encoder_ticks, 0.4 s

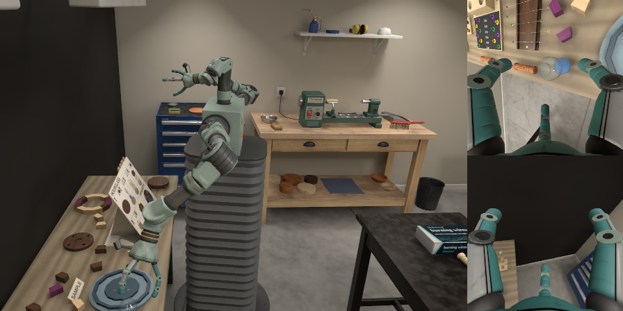R joints 94 114 -65 138 -138 58 -37, 385 -514 587, 96 -19 -19, -24 -92 -29, 142, tips 0 -82 147, 71 41 147, -71 41 147. L joints 57 107 -100 100 -149 48 -34, 217 765 177, 19 54 -82, 68 -67 -29, 116, tips 0 66 147, 57 -33 147, -57 -33 147. Torso joints 495. Base. Camera -138 1693 1014, 6 -93 -37, -100 -8 4
3122,3344,1311,3617,473,2705,1626,142,0,-82,147,71,41,147,-71,41,147,2694,3261,913,3182,350,2591,1665,116,0,66,147,57,-33,147,-57,-33,147,495,0,0,2048

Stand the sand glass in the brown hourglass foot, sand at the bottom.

3122,3344,1311,3617,473,2704,1626,142,0,-82,147,71,41,147,-71,41,147,2693,3177,837,3073,334,2505,1755,90,0,58,147,42,-24,147,-42,-24,147,495,0,0,2048
